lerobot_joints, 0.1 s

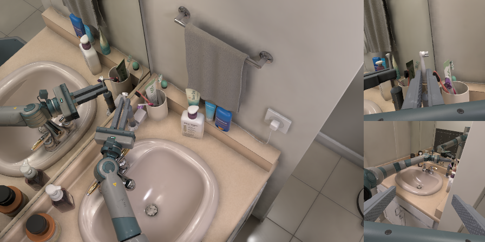R joints 85 25 -12 141 -75 88 45, 335 -34 410, 18 91 -38, 97 -22 -5, 128. L joints 30 68 -9 72 -46 35 -65, 741 666 202, 95 -31 0, -31 -95 0, 10. Torso joints 567. Camera 22 527 1398, 46 -4 -89, -14 -99 -3
{"right_j1.pos": 85.4, "right_j2.pos": 25.3, "right_j3.pos": -11.7, "right_j4.pos": 140.9, "right_j5.pos": -75.1, "right_j6.pos": 87.6, "right_j7.pos": 45.2, "right_grip.pos": 100, "left_j1.pos": 30.1, "left_j2.pos": 68.4, "left_j3.pos": -9.5, "left_j4.pos": 71.6, "left_j5.pos": -46.3, "left_j6.pos": 34.7, "left_j7.pos": -65.2, "left_grip.pos": 8, "t1.pos": 566.5}

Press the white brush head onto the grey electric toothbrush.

{"right_j1.pos": 85.4, "right_j2.pos": 25.3, "right_j3.pos": -11.7, "right_j4.pos": 140.9, "right_j5.pos": -75.1, "right_j6.pos": 87.6, "right_j7.pos": 45.2, "right_grip.pos": 100, "left_j1.pos": 30.0, "left_j2.pos": 68.2, "left_j3.pos": -9.4, "left_j4.pos": 71.6, "left_j5.pos": -46.3, "left_j6.pos": 34.6, "left_j7.pos": -65.4, "left_grip.pos": 0, "t1.pos": 566.5}
